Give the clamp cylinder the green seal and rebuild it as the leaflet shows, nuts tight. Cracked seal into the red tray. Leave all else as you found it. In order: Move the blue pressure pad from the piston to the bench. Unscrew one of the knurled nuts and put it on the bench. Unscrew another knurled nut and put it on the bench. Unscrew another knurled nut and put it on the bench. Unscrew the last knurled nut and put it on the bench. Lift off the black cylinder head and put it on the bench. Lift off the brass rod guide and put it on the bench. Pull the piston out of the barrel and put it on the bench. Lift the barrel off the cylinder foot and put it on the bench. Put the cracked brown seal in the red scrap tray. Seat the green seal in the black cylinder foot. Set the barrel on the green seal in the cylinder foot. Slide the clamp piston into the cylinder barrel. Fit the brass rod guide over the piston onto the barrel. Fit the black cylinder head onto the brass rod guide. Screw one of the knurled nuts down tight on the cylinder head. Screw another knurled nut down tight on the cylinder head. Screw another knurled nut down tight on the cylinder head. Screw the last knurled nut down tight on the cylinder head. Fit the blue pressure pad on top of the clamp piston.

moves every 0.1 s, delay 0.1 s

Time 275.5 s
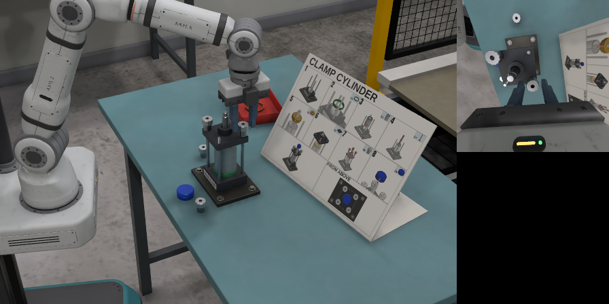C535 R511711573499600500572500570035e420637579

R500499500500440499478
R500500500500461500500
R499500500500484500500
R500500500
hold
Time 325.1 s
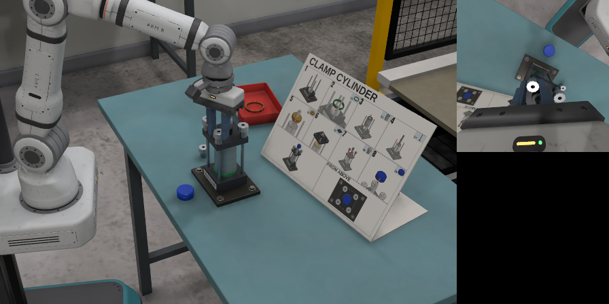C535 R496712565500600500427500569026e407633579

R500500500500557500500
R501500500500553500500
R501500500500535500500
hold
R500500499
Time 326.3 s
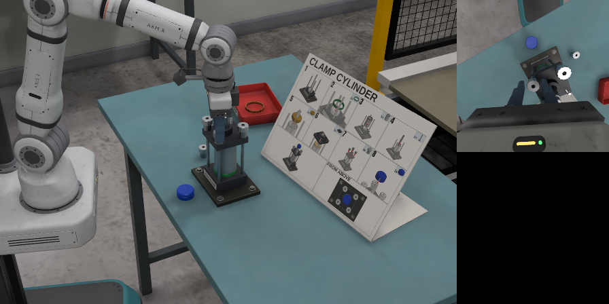C535 R497712565500600500489500599035e407633578

hold
hold
R500489500
R500476500500499500500
R499464501500492500500
R498460504500482500500
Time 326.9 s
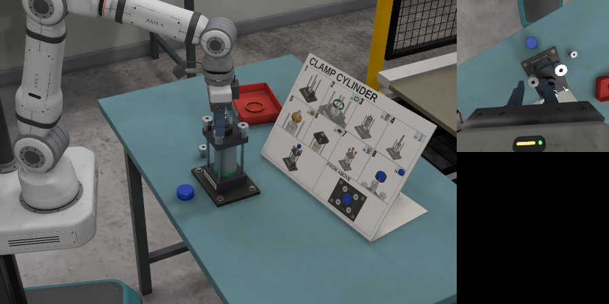C535 R496702565500600500482500598035e406633579

R496466514500465500500
R493478526500450500500
R490495538500441500500
R489508544500440500500
R488520544500440500500
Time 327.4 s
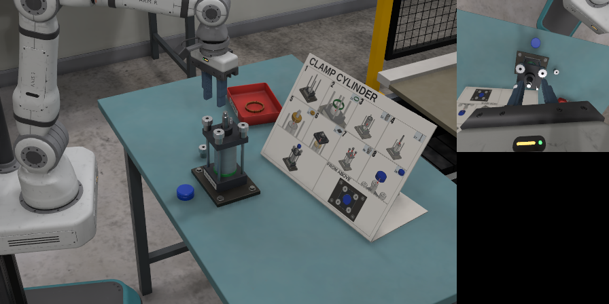C535 R492697581500600499412501547035e400632582

R488527542501440501500
R489532538501440501500
R491536534501440500500
R492540529501440500500
R493543525500440500500
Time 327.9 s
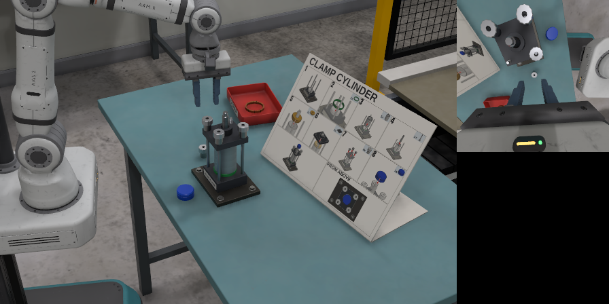C535 R487715599500600500416500446035e398631584

R495546520500440500500
R496547515501440500500
R497545510501440500500
R498542506500440500500
R499534503500440500500
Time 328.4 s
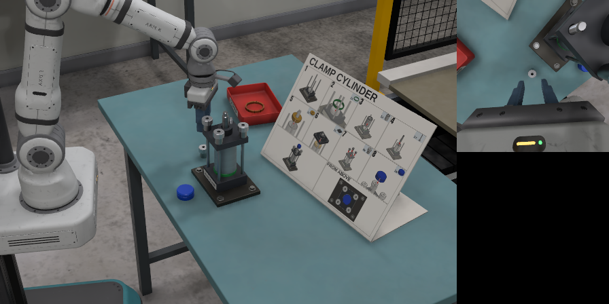C535 R485735605500600500494500400035e406633587

R499526501500444500500
R500514500500464500500
R500505500500485500500
R500500500
hold
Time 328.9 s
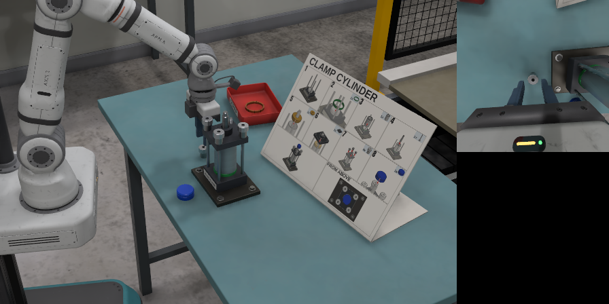C535 R485743605500600500546500411035e409634587

hold
R499509500
R499518499
R500521500
R500517500
R499510500
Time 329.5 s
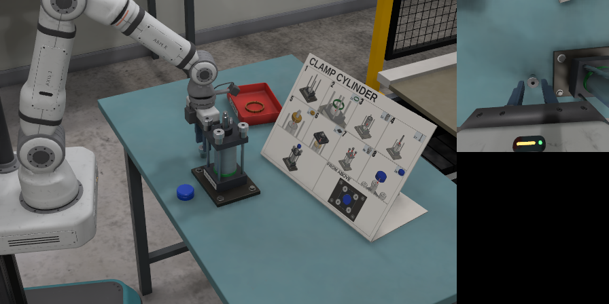C535 R485749605500600500546500411035e413635588

hold
hold
R500499500500500500478
hold
hold
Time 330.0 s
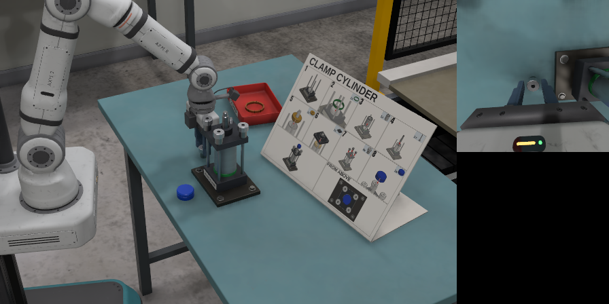C535 R485751605500600500546500411027e414635588

R500500500
hold
hold
R500488500
R501474500500496500500
R502458498500476500500
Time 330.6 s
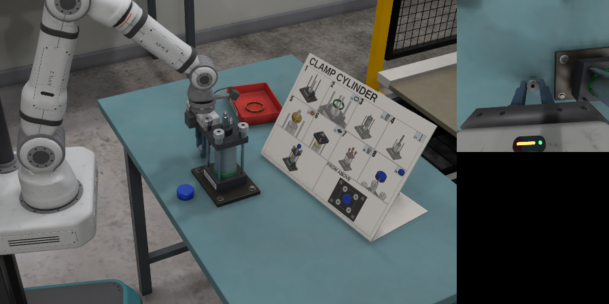C535 R485748605500600500546500411026e411634588

R504451495500454500500
R509447491500442500500
R513449487500440500500
R517451483500440500500
R520454480500439500500
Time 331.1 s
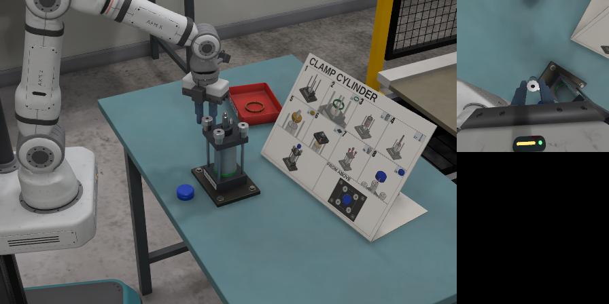C535 R490721600500600500599500485026e404632585

R523457478500439500500
R524462477500439500500
R523471477500440500500
R520481479499440500500
R514496486499445500500
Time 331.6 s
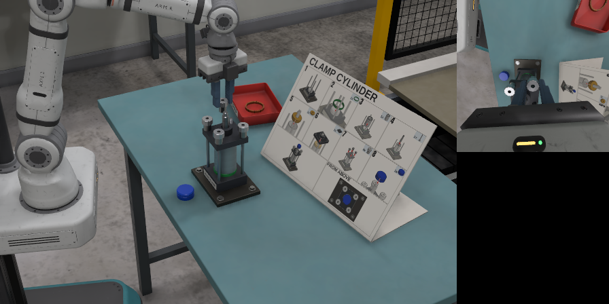C535 R500704590500600501570500572026e410634583

R508507492500453500500
R503509497500471499500
hold
R500500500
hold
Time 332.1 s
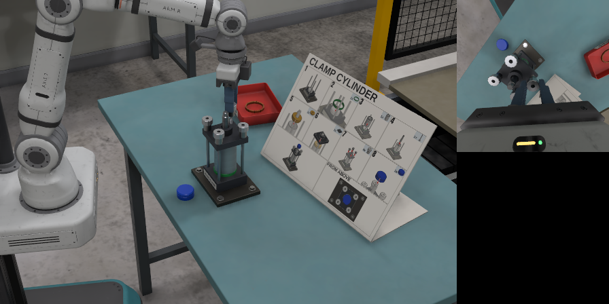C535 R504706587500600500522500598026e412634583

hold
R500503500
R500506500501500501500
R500508499
R500508499
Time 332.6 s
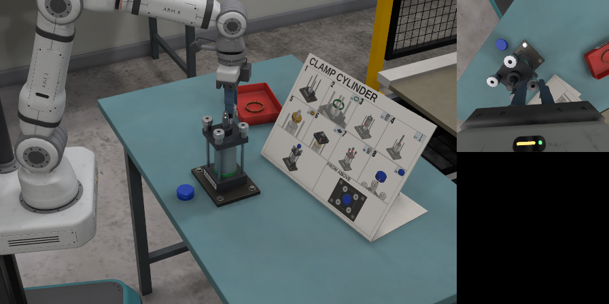C535 R504708587499600500522500597026e413634583

R500508500
R500507501
hold
R500501500
hold
hold
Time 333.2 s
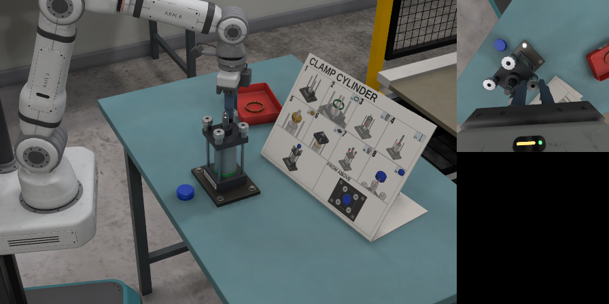C535 R504710587499600500522500597026e413635583

R501501500500525500500
R501501500500549500500
R501501500500563500500
R501501500500564500500
R501501500499564500500
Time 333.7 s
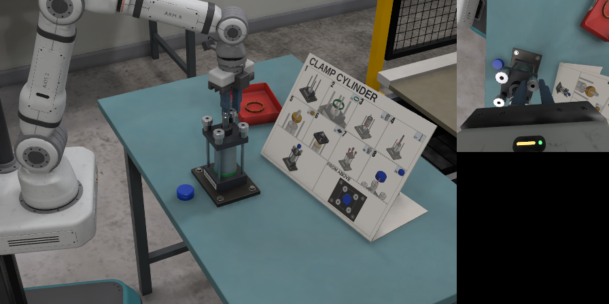C535 R504710587500600501583500556026e413635583

R501501500499564500500
R501501500500564500500
R501501500500564500500
R501501500500564500500
R501501500500564500500
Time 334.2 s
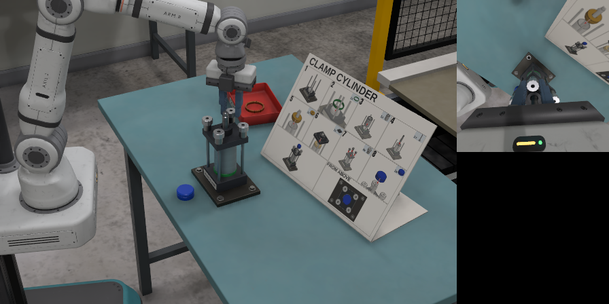C535 R503711587500600501587500451026e413634583

R501501500500565500500
R501501500500565500500
R501501500500564500500
R501501500500564500500
R501501500500564500500
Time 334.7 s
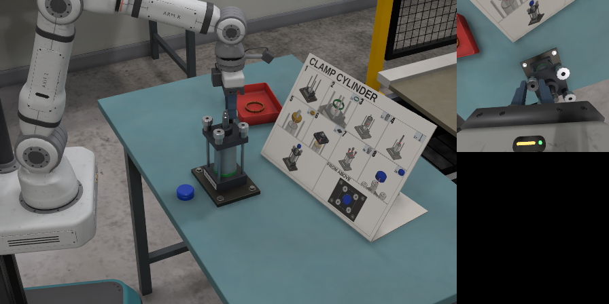C535 R503711587501600500495500400026e412634583

R501501500500564500500
R501501499500564500500
R501501499500564500500
R501501499500565500500
R501501499500565500500
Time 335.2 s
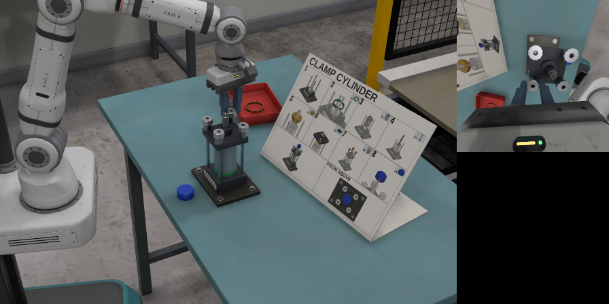C535 R503711587500600500408500460026e413634583

R501501499500564500500
R501501499500564500500
R501501499500564500500
R501501499500565500500
R501501499500564500500
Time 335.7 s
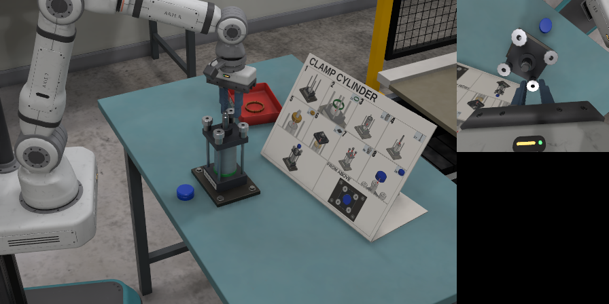C535 R504711587500600500423500564026e413634583

R501501499500560500500
R501501499500540500500
hold
R500501500500504500500
hold
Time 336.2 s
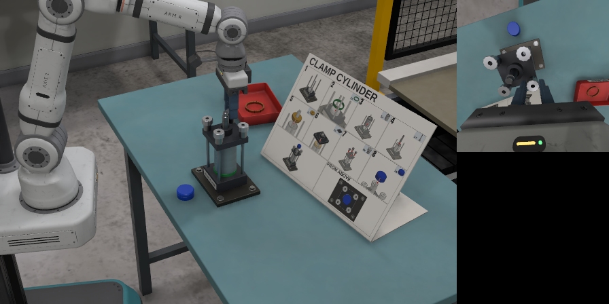C535 R504711587500600500470500595026e413634583

hold
hold
R501501500500500500510
hold
hold
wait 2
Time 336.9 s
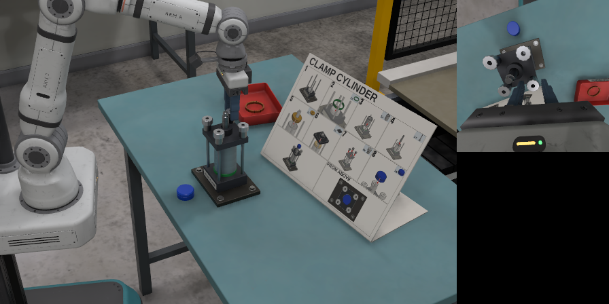C535 R504711587500600500470500596036e413635583

R499500499
R499500499500487500500
R500500500500463500500
R500499500500444500500
R500500500500438500500
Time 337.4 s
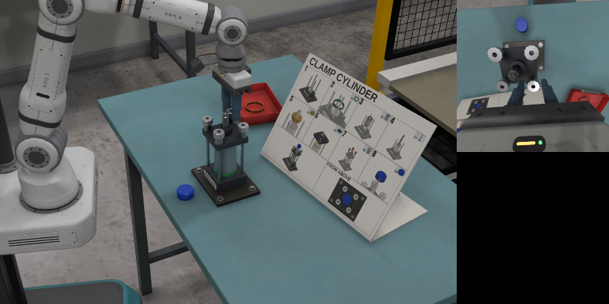C535 R504711587500600500433500574036e413635583

R500500500500437500500
R500500500500436500500
R500499500500436500500
R499499500500437500500
R499499500500437500500
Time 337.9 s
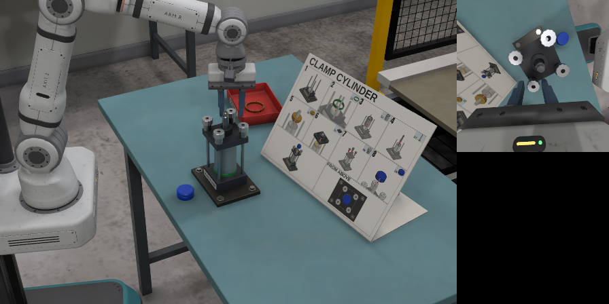C535 R504711587500600500403500474036e413634583

R500500500500437500500
R501500500500436500500
R500500500500436500500
R500500500500437500500
R500500500500437500500
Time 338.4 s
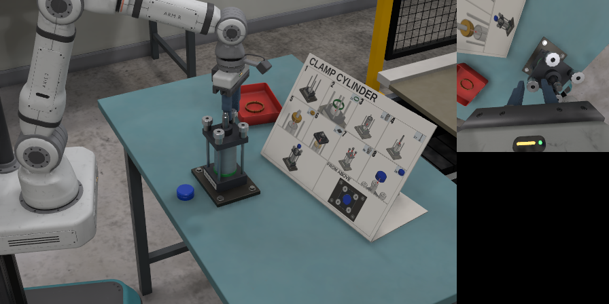C535 R504711587501600500480500402036e412634583

R500500500500436500500
R500500500500436500500
R499499500500437500500
R500499500499437500500
R500500500499437500500
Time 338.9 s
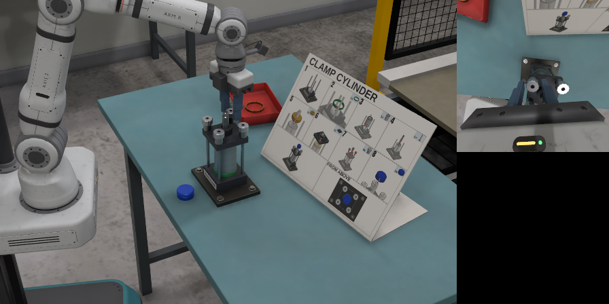C535 R504711587500600500579500438036e413634583

R500500500500436500500
R499500500500436500500
R499499500500437500500
R499500501500437500500
R500500500500437500500
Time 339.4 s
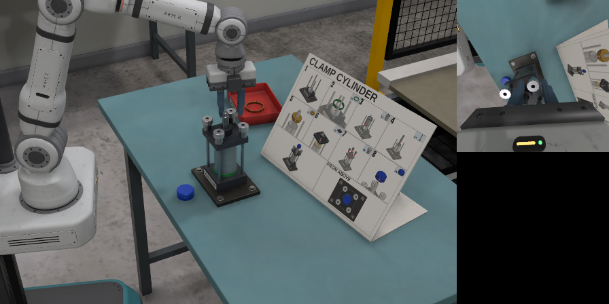C535 R503711587500600500590500543036e413634583

R500500500500436500500
R500499500500436500500
R500500500500450500478
R500500500500474500500
R499500500500492500500
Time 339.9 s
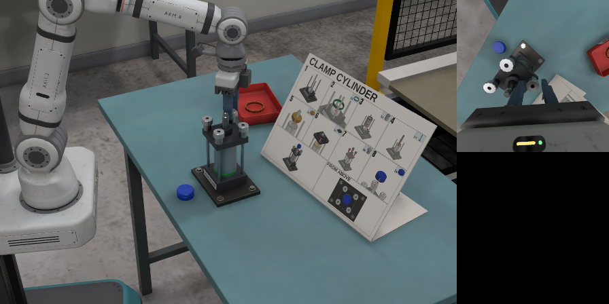C535 R503711587500600500522500597027e413634583

hold
hold
hold
R500500500500514500490
R500500500500537500500
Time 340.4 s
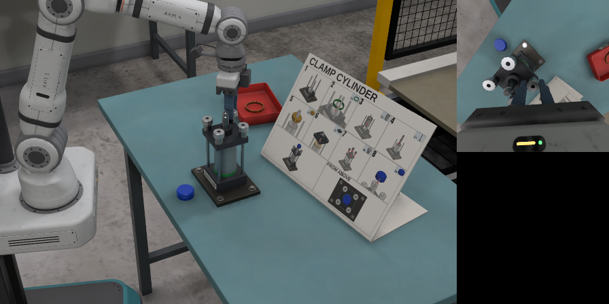C535 R503711587500600500534500594026e413634583

R500500500500555500500
R500500500500562500500
R500500500500564500500
R500500500500564500500
R500500500500563500500
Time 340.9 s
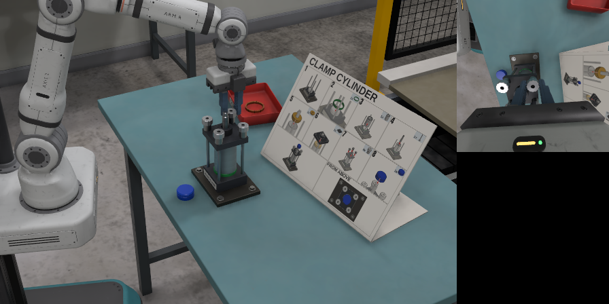C535 R503711587500600500599500514026e413634583

R500500500500563500500
R500500500500564500500
R500500500500564500500
R500500500500564500500
R500500500500563500500
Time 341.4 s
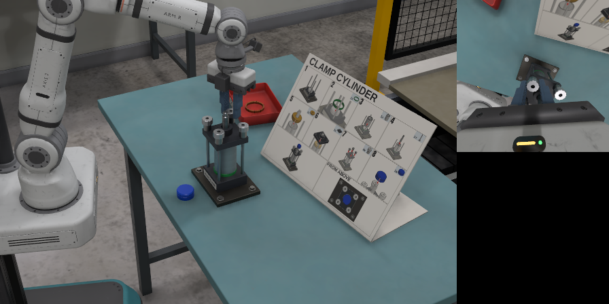C535 R503711587500600500557500418026e413634583

R500500500500563500500
R500500500500563500500
R500500500500564500500
R500500500500564500500
R500500500500564500500
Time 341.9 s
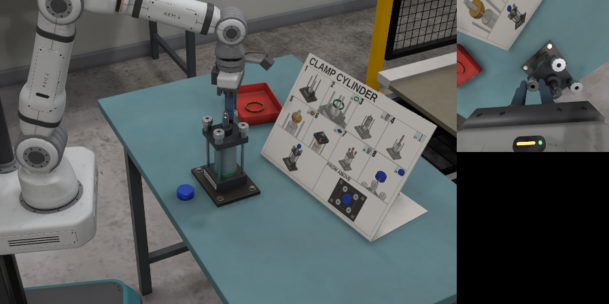C535 R504711587500600500462500408026e412634583

R500500500500563500500
R500500500500563500500
R500500500500564500500
R500500500500564500500
R500500500500563500500
